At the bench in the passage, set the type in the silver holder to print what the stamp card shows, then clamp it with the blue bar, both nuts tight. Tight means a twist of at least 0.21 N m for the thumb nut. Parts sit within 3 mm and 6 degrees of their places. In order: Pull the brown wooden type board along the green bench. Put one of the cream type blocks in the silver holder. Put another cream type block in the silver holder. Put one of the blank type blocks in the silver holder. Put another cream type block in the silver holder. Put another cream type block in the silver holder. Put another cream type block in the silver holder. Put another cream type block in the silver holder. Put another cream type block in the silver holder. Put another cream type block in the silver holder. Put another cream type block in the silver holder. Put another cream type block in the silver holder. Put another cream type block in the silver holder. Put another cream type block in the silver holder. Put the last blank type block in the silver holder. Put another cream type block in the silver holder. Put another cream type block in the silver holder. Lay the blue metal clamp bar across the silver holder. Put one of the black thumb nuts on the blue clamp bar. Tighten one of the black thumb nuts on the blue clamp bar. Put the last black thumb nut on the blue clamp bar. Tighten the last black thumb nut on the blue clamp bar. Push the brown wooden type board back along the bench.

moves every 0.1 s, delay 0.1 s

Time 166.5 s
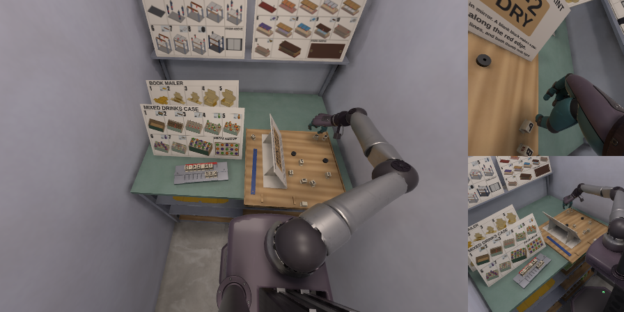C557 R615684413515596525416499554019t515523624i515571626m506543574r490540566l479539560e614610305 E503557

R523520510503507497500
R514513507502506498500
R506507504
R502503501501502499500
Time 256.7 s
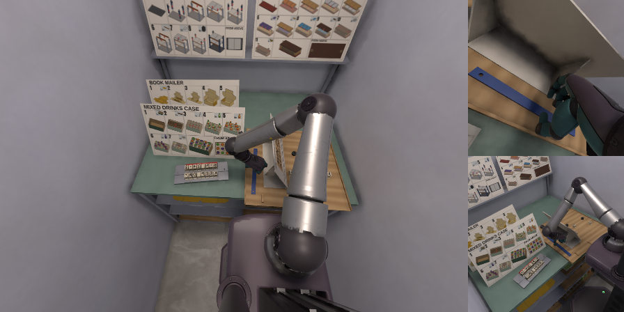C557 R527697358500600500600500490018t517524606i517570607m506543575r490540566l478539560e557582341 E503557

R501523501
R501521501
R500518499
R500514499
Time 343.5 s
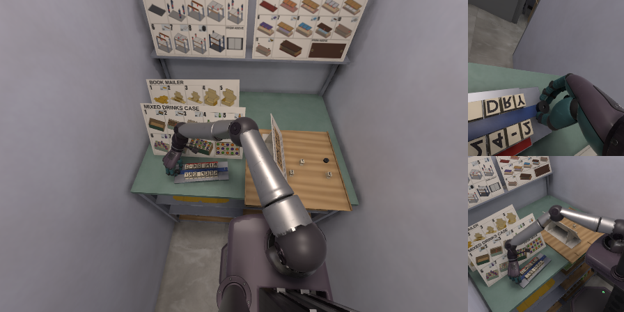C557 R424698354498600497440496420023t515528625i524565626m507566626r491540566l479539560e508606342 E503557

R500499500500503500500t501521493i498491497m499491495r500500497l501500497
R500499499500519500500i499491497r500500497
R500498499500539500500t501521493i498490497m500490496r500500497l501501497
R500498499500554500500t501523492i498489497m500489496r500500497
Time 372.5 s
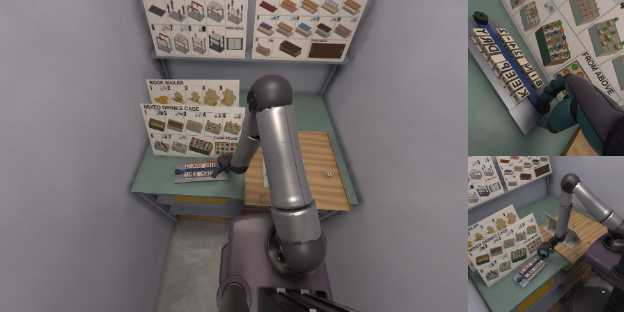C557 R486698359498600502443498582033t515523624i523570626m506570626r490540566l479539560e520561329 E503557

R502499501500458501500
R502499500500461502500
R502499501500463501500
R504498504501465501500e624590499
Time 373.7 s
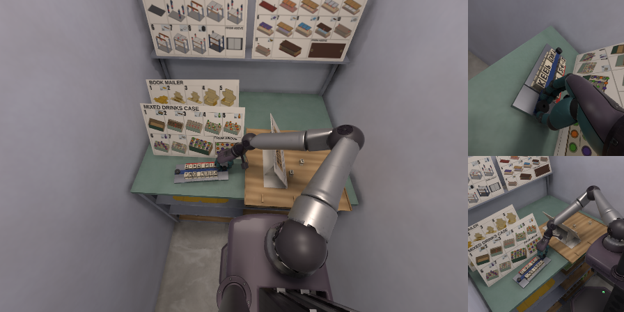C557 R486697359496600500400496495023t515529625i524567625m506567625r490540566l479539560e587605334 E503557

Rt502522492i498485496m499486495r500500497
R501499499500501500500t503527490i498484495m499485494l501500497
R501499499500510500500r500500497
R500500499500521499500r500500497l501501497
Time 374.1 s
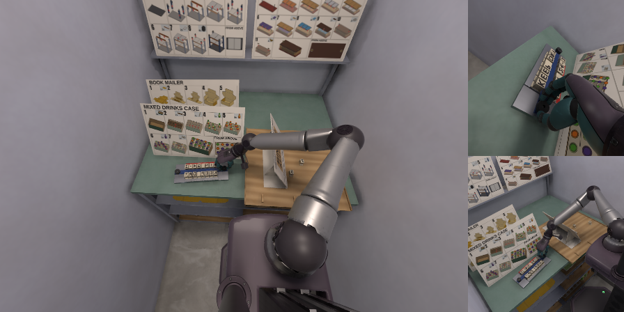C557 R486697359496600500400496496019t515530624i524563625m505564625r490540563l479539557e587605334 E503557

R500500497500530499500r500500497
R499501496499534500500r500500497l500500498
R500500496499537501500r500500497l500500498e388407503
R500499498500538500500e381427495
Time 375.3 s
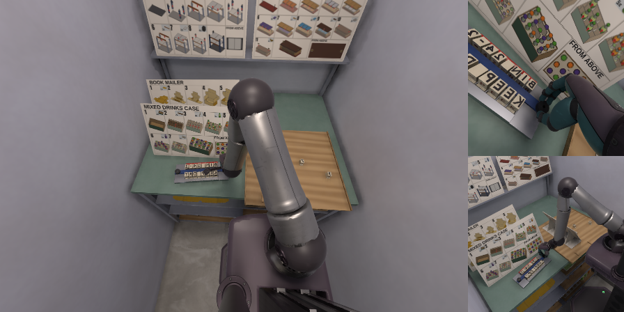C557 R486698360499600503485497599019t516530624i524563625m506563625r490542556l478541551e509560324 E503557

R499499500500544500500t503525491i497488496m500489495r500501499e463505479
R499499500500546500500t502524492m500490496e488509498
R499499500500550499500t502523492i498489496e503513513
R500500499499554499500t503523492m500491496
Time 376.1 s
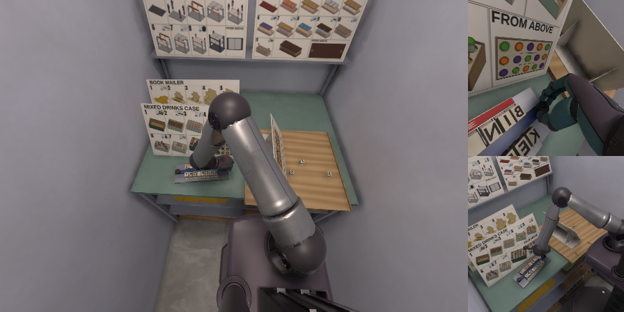C557 R486698360503600503589496545019t515529624i524563625m506563625r490543556l478542551e497568324 E503557

R500500499498564501500
R500499499499552501500t503523492i498489496m500490496
R500499499499532501500
Rt503524491i498488496m500489495e501507504
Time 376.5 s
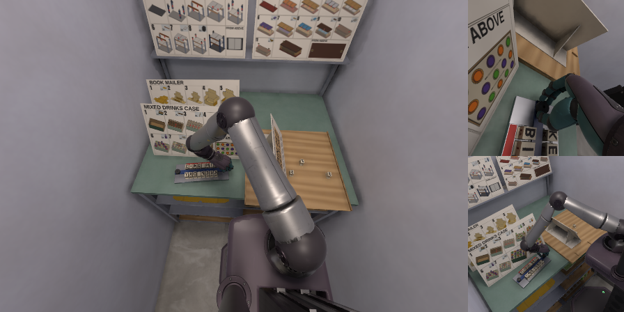C557 R486698360504600500597496476019t515529624i524563625m506564625r490543556l478542551e501578331 E503557

Rt503525491
hold
R500499498i498487496
Rt501513496i499493498m500494498
Rt500499500i499500500m500499500
Rt500498500i499502500m500502500
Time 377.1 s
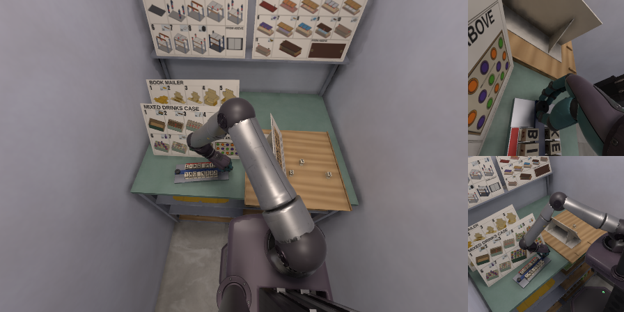C557 R486698360503600499595497470019t516530624i525563626m506564626r490543556l478542551e501579332 E503557

Rt500496500i500504500m500504500
Rt500494500i500506500m500506500r500499502l500499501
Rt499495500i500506499r500498506l501497503
Rt499498500i499503499r500499504l501498505
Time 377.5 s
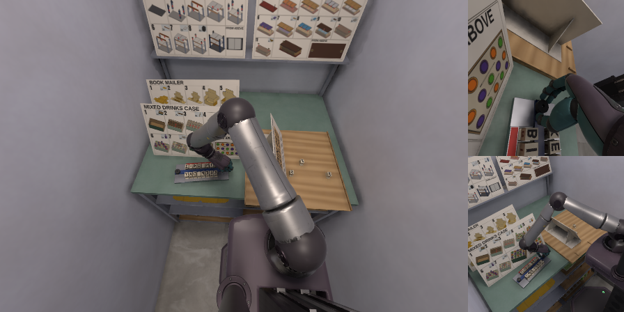C557 R486698360503600499595497470030t516524624i524569626m506569626r490542557l478541551e501579332 E503557

Ri500501500r500499503
R501500500500489500500i500499500r500499505l500500502
R501499500500468500500l500500502
R501499499500449500500r500500504
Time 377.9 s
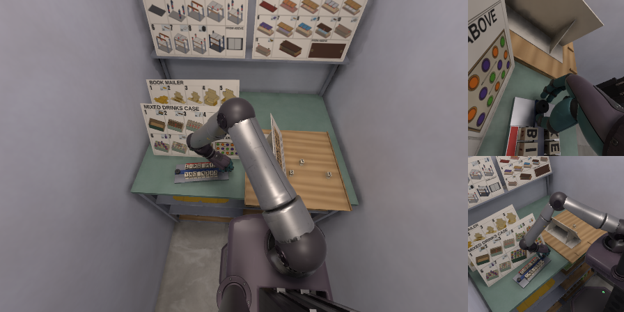C557 R486698360503600499597497477033t515523624i524571625m506571626r490540563l478539556e501579332 E503557

R501498498501439500500l500500502e489472478
R501499498501437500500
R501498498501436500500l501500502
R501499498500438500500
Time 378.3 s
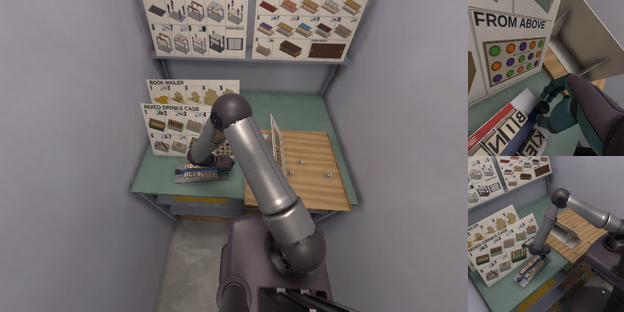C557 R486698360503600502589497546033t515523624i524570625m506571626r490540566l478539558e498571326 E503557

R500499497500442500500e495479480
R501499497500447500500e494484482
R501499497500450500500
R503499497500453500500e523492509
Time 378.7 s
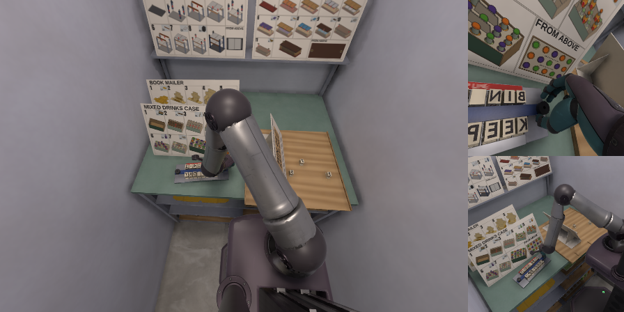C557 R486698360502600503538496592033t515523624i524570625m506571626r490540566l479539559e497563319 E503557

R503500496499453501500e553498529
R503500498500451501500e575502539
R502499500500447502500
R501498500501444502500
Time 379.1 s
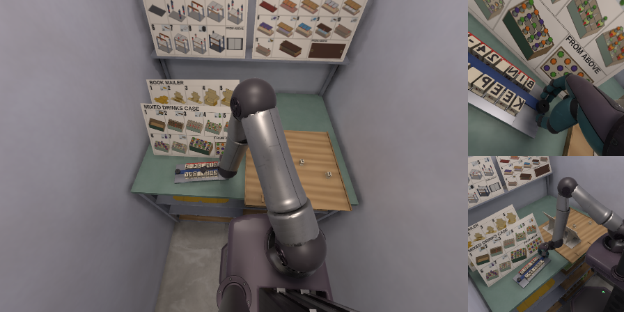C557 R486698360501600503481498598033t515523624i524570625m506571626r490540566l479539559e510561326 E503557

R500498499500443502500
R501499498500443502500
R503500499499445502500
R504500500500446501500
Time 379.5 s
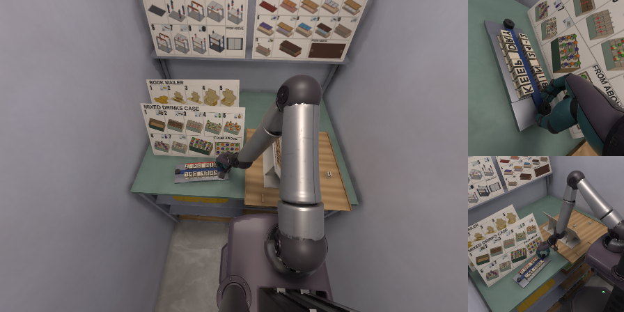C557 R485698359498600501423498563033t515523624i524570625m506571626r490540566l479539559e538564334 E503557

R505498504501446501500e627591501
R506496507502449502500t500505500i500495500m501494499e603599494
R505495506501464503500t500509500i500491500e564576492
Rt500504500i500496500m500495499
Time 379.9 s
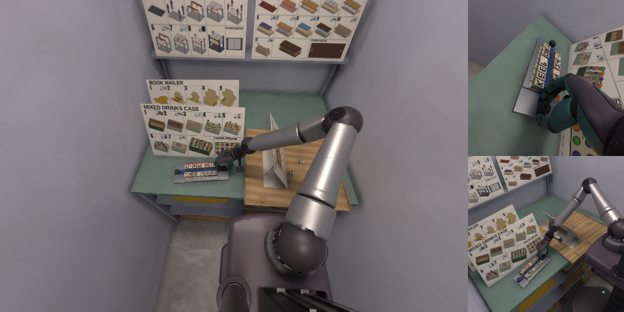C557 R486698359498600500400498505027t515526624i524568625m506568625r490540566l479539559e577589336 E503557

Rt500503500i500501500m499500500
Rt500504499i499497499m500497499
Rt501515495i498491497m500492497r500500498l500500498
R500499500500500500500t502524491i498486496m500487495r500500497
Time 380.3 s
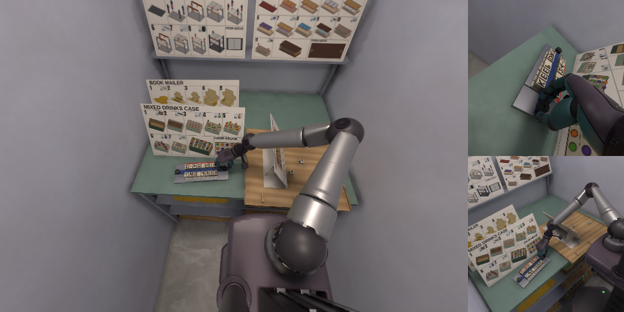C557 R486698360496600500400496496023t515529624i524566625m506567625r490540566l479539559e584599335 E503557

Rt502525490i498485495m499486494l501500497
R500499500500503500500r500500497
R499499499500519500500i498486496r500500497l501501498
R499500497500536499500m500487495l500500498
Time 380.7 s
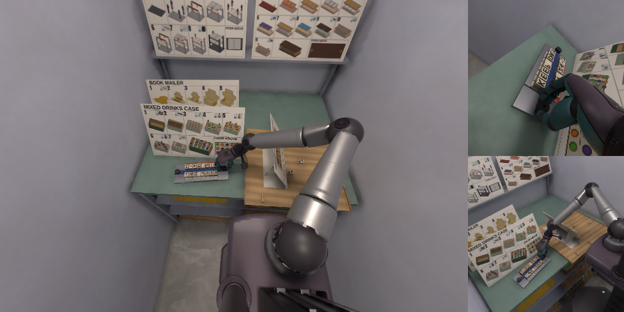C557 R486698360496600500400496498020t516531623i524564625m506565625r490540562l479539556e583599336 E503557

R498500497499549500500r500500497l500500498
R499499498500553500500e383415499
R500499499500554500500t505526490i498489496r500501497l500501498
R501499500501555499500
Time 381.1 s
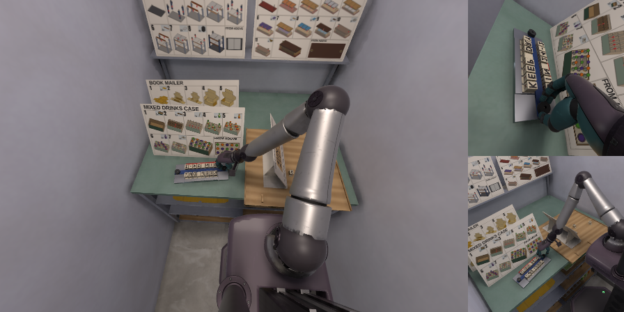C557 R485698359496600500414497551019t511530623i524562624m507565625r490540559l479539554e559573337 E503557

R501499501501556498500
R501499500501555498500t508526491i498490497r500501498l500501499
R501499500501554498500
R501499499501553498500
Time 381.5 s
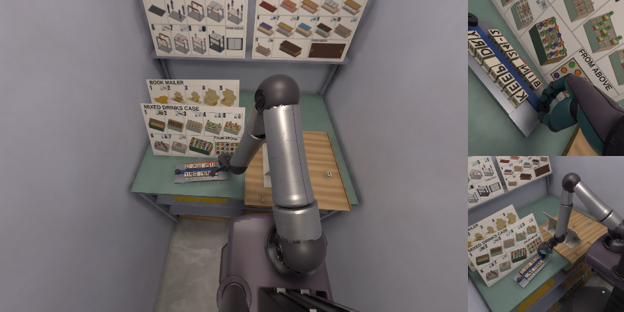C557 R486698360497600502464497593019t514530624i523563625m507565625r490541557l478541552e524562331 E503557

R501499500501552499500r499501499l500501499
R500499500501551499500e458505482
R500499500500554499500e483512500
R500499500499559499500t503527489m499489495r500501500
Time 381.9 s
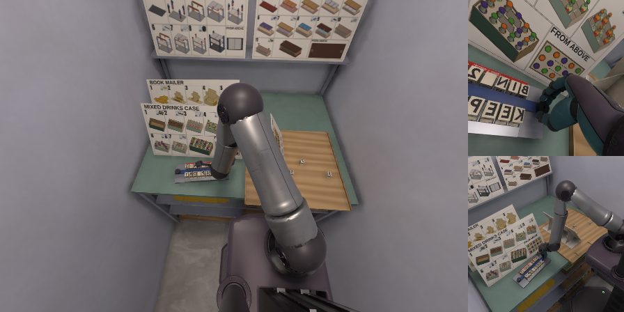C557 R486698361500600504526496597020t515529624i523563625m507564625r490542556l478542551e503562323 E503557

R500499499498563500500
R500499498499564500500
R500499498499564500500
R501500498499564500500
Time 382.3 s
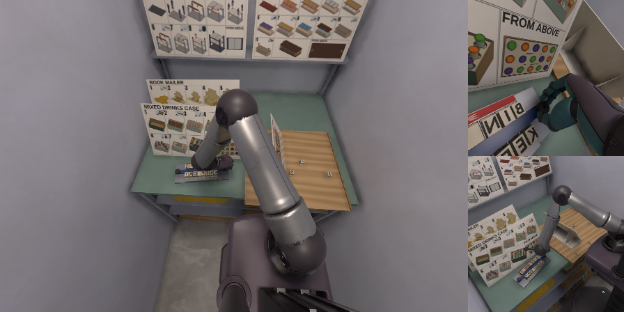C557 R486698361503600503585496553019t515530624i523563625m506565625r490543556l478542551e501568326 E503557

R501500498498564500500
R501499498498560500500
R500499498499542500500t502526490i499488495
R500499498499522501500
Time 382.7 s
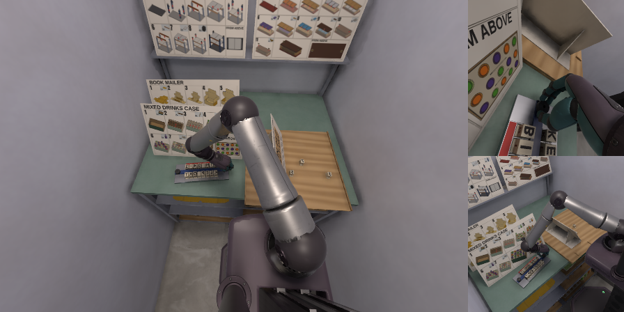C557 R486698360504600500598496481019t516530624i523564625m506565625r490543556l478542551e504578333 E503557

hold
hold
hold
R500499498500499500500t501513496i499494498m500494497
Rt500499500i500499500m500499500
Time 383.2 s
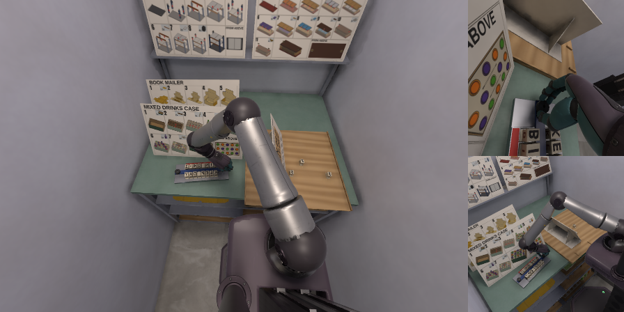C557 R486698360503600499595497469019t515530624i525564625m506565625r490543556l478542551e505581335 E503557

Rt500498500i500502500m500502500
Rt500496500i500504500m500504500
Rt500497500i500504500m500504500
Rm500502500
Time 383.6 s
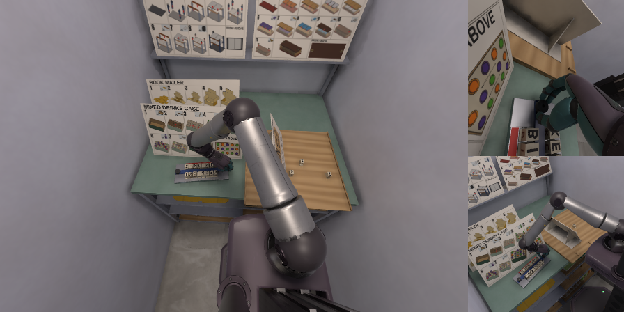C557 R486698360504600498595496470026t516527624i525567625m507569625r490543556l478542551e505581335 E503557

Rt500497500m500501500r500499502l500499502
Ri499501500r500499504l500499503
R502499499500488500500r500497505l501498506
R502499499500468500500i499501500r500499506l500499504
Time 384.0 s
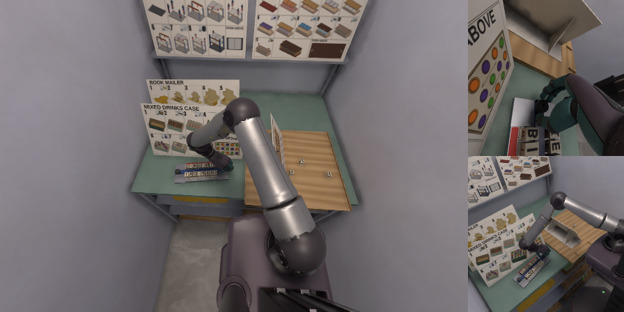C557 R486698360503600499595496470031t515524624i525569625m507570625r490542559l478541553e505581335 E503557

R501499499500449500500r500500504l500500502e489477483
R500499499501439501500r500501503l500500502
R500499498501436501500r500500502
R501498498501436500500
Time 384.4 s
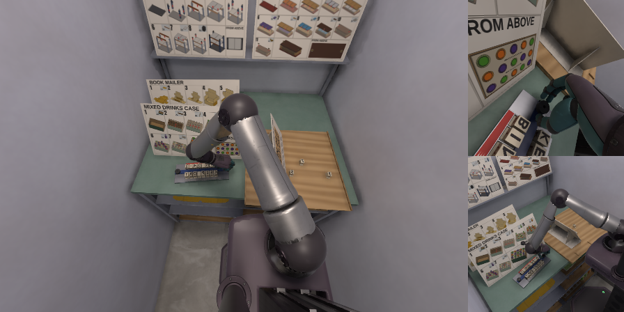C557 R486698361503600501596497529032t515523624i524570625m507570625r490541564l478540557e503574331 E503557

R501498498501436500500r500499501l501500501
R501499498500436500500r500499501
R501499497500438500500e502480486
R502500496500443500500l500499501
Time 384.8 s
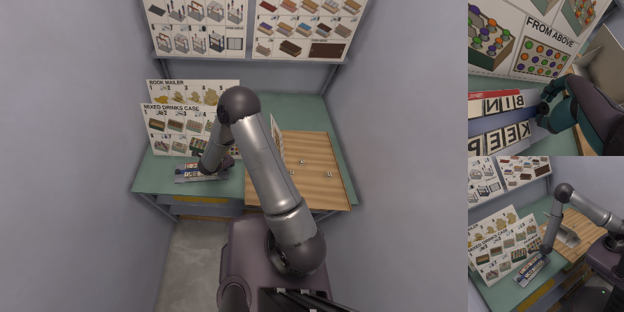C557 R486697361502600503548496588032t515523624i524570625m507570625r490540566l479540559e502565325 E503557

R502500495499446500500e536494513
R502500496499447500500e560500527
R502499498500446501500e573503529
R502498499500445502500
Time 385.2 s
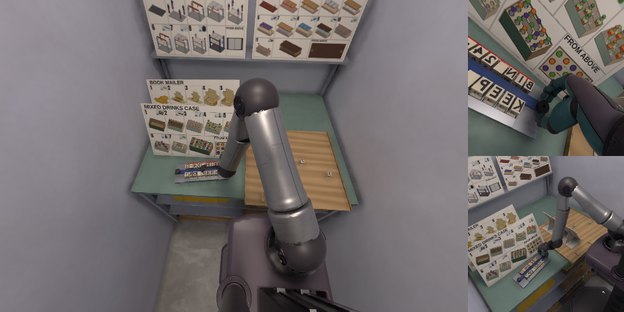C557 R486698360501600502484498599032t515523624i524570625m507570625r490540566l478539559e512562327 E503557

R501499498500443502500
R501499498500442502500
R502500499500442502500
R503500501500442502500
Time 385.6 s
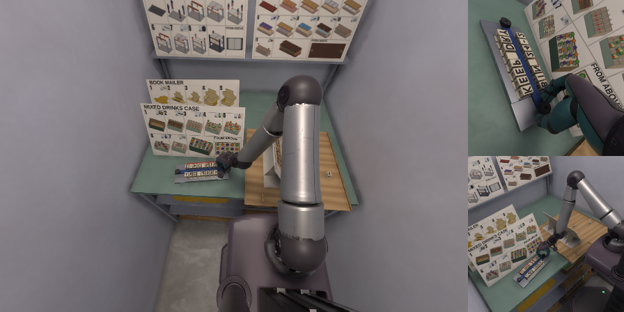C557 R485698359498600501425498566032t515523624i524570625m507570625r490540566l478539559e538564334 E503557

R505499503501443501500e627592501
R507497507502448502500t500504500i500495500m500495500e602600494
R505495506501464502500t500509500i500491500e562577492
R503497503500482502500i500496500m500495500e527542495
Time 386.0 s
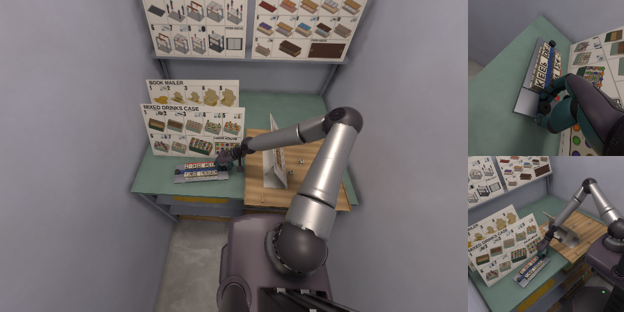C557 R486698360497600500400497505028t516525624i524567625m507568625r490540566l478539559e577589336 E503557

Rt499502500i500498500m500500499
R501499500t500502499i499497499m500496498
Rt501512496i498491497m499491496r500501498l501501498
Rt502523492i498486496m499486495r500500497
Rt502524491i498485495m499486495r500500497l501500497
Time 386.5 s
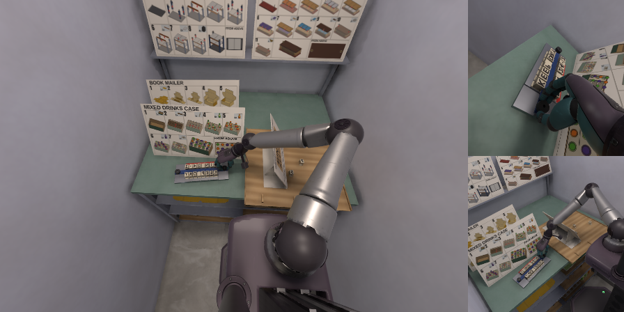C557 R486698360496600500400496495021t516530624i524565625m506567625r490540565l479539559e584600335 E503557

R500499500500503500500t502524491r500500497l500500498
R500500499500519500500m500487495r500500497l500500498
R499500497500536499500r500500497l500500498
R499500496500548500500r500500497l501501498
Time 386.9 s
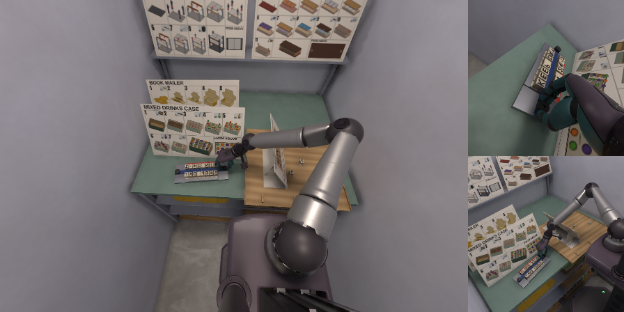C557 R486698360496600499400496501019t516531623i524563625m506565625r490540562l479540556e583597336 E503557

R499499497500552500500e382412499
R500499499500553500500t504525491r500501497l500501498
R500499500501554499500
R501499500501555499500t507526491i498489497l500500498
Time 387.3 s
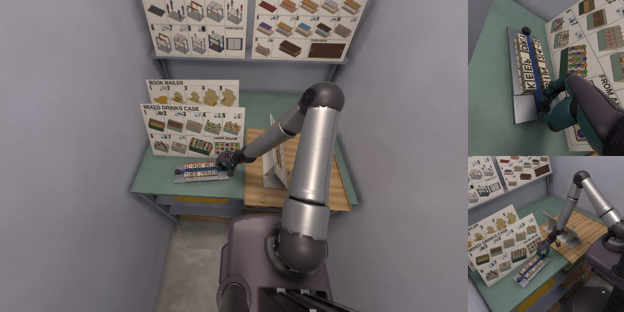C557 R486698359496600500418497557019t512530623i524562624m506565625r490540559l479541553e549568336 E503557

R501499500501554498500
R501499500501553498500t506526490r499501499l500501499
R501499499501551498500
R501499500501550499500i497487495r500502499
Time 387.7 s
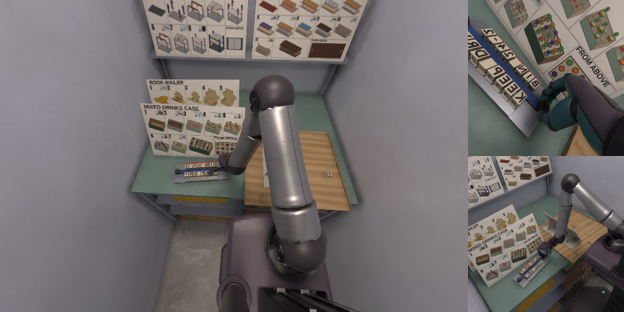C557 R486698360498600502469497595019t515530624i524563625m506565625r490541557l479541551e518561329 E503557

R500499500501549499500e453503478
R500499501500552500500e478509495
R500499500500556499500e493515508
R500499500499560500500
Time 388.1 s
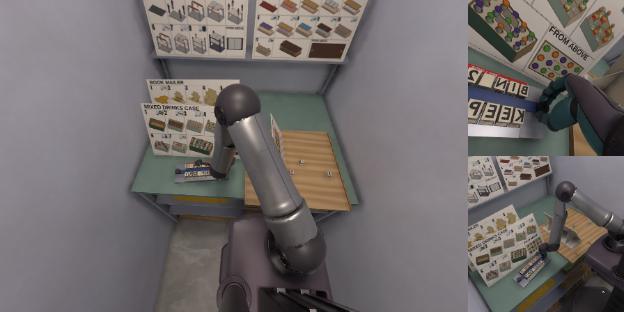C557 R486698361500600504529496596019t516530624i524562625m506564625r490543556l478542551e501562322 E503557

R500500498498562499500
R500500498498563500500
R500500498499564500500
R501499498499564500500
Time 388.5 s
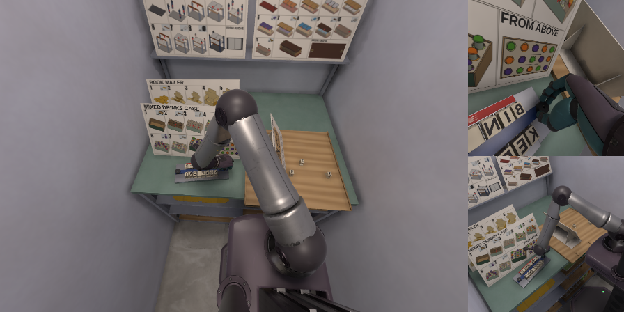C557 R486698361503600503586496552019t516530624i524563625m506564625r490543556l478542551e501569327 E503557

R501499498499564500500
R500499498499551500500
R500499498499530500500
hold
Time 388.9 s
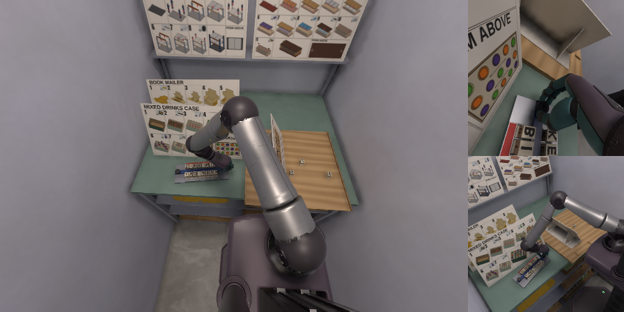C557 R486698361504600500598496479019t516530624i524563625m506564625r490543556l478542551e504579333 E503557

Rt501526490m500489496
hold
Rt500524491
Rt500512497i499494498m500495498
Rt500499500i500501500m499500500
Rt500498500i500502500m500502500
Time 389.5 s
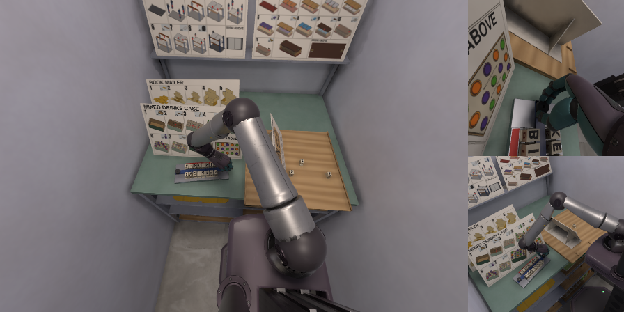C557 R486698361504600499595496469020t517530624i524564625m507565625r490543556l478542551e505581335 E503557

Rt500496500i500504500m500504500
Rt499495500i500505500m500505500r500499502l500499502
Ri499505500r500499504l500498503
Rt499497500r500497505l501498506
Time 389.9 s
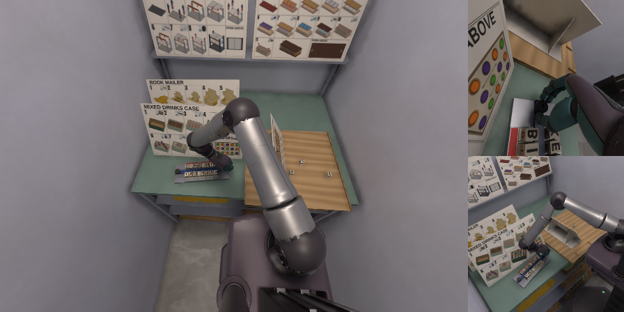C557 R486698361504600499595496470030t517525624i524569625m506570626r490542557l478541552e505581335 E503557

Rt499499500i500501500r500499506l500500504
R501500500500486501500l500500503e494494495
R501500500500465501500r500501503l500500502
R501499499500447500500r500500502
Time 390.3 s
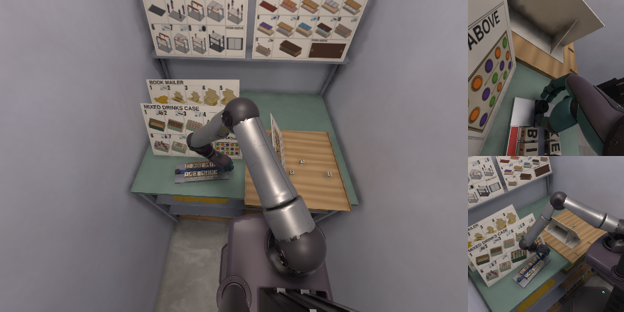C557 R486698361503600499598497478033t516523624i524571625m506571626r490541564l478540557e504580334 E503557

R501499498501439500500
R501498498501437500500r500500502l500500501
R501498498501436500500e495472479
R501498498500436500500
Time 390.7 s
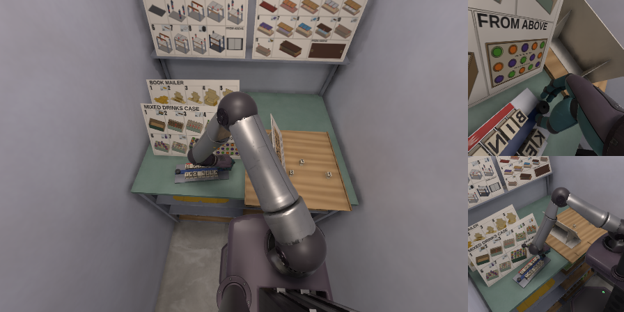C557 R486698361503600502588497548033t516523624i524571625m506571626r490541566l478540559e502572329 E503557

R501499498500437500500l501499501
R501499497500441500500e501482486
R502500496500445500500
R502500495500449500500e534494513
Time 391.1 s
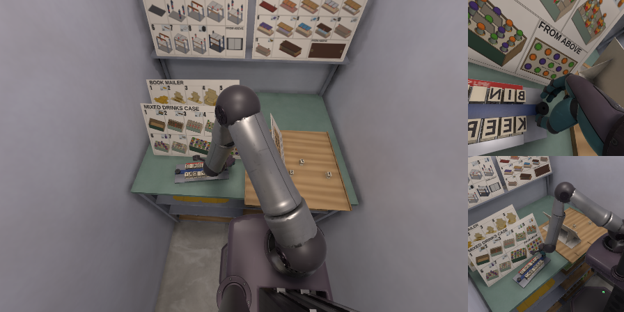C557 R486698361501600503532496595033t516523624i524571625m506571626r490541566l479539560e502563323 E503557

R503500497500449501500e558500527
R502499499500448502500e571503530
R502499499500446502500
R501499498500445501500
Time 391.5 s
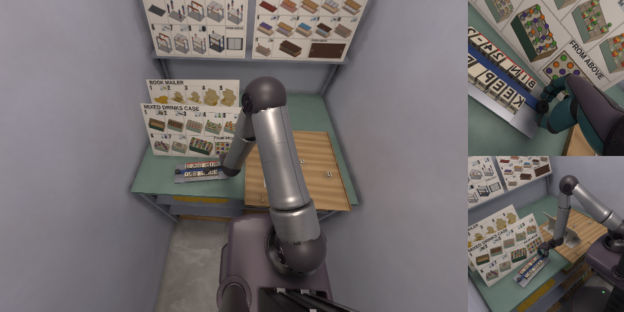C557 R486698361499600503470497595033t516523624i524571625m506571626r490541567l479539560e516562329 E503557

R501499498500443501500
R502499499500443502500
R503500500500443502500
R505499503501444501500e630585503
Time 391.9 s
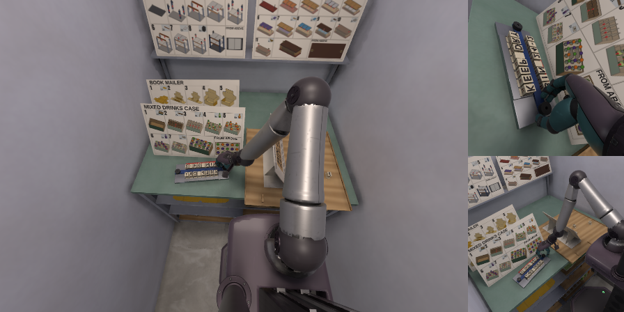C557 R485698359498600500416498554033t516523624i524571625m506571626r490541567l479539560e544566335 E503557

R506497506502445501500t499502501i500496500m500496500e608600496
R505495507501459502500t499509500i500495500m500495500
R503496504t500504500i500495500m500494500
Rt500505500i500495500m500494500
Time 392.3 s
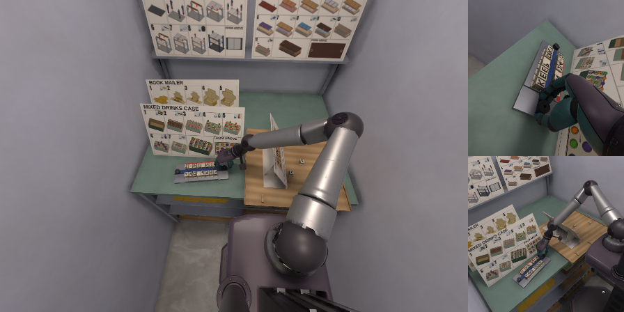C557 R486698360497600500400497498025t515528624i524567626m506568626r490541567l479539560e580594336 E503557

R500499500500499501500t500502500i500498500m500497499
Rt501513497i499494498m500493497r500500498l500500498
Rt502523491i498489496m500489494r500500497l500500497
Rt503528489i498486495m499486494
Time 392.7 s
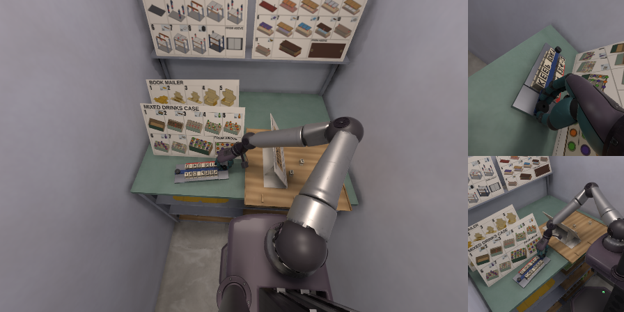C557 R486698361496600500400496495021t515530624i524565625m506566626r491541565l479539559e583598336 E503557

R501499499500501500500t502526490r499500497l501500497
R500499499500516500500t502527490i498486496m499485494r499500497
R499500498500535499500l501501498
R498500497499549499500r500500497l500500498
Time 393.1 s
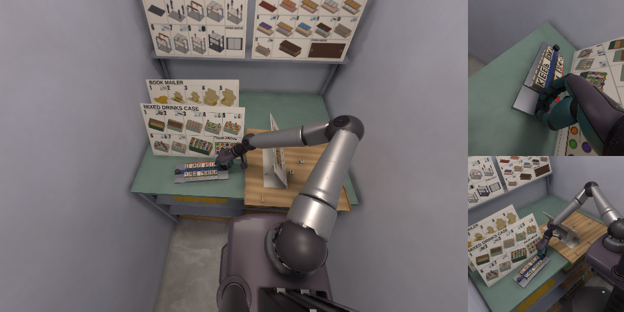C557 R486698361496600500400496505019t516531624i525564625m505565625r490540562l479539556e582597336 E503557

R499500497500554500500t502524491i498488496m500487495l500500498e386413501
R499499499500556500500t504527489m500486494r500501497l500500498
R500499500501558499500r500501497l500501498
R501499501501558499500e397475481
